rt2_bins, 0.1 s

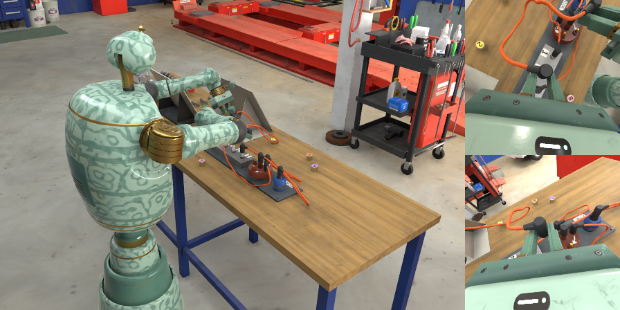R 584 28 189, 81 -34 -47, -38 -92 0, 21. L 616 196 196, 16 -56 -82, -96 -27 -1, 21. Base. Camera -483 -1319 1038, 52 71 -48, 81 -59 0

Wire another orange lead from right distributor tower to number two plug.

0 119 129 118 128 128 128 254 124 128 119 128 128 128 255 128 128 128
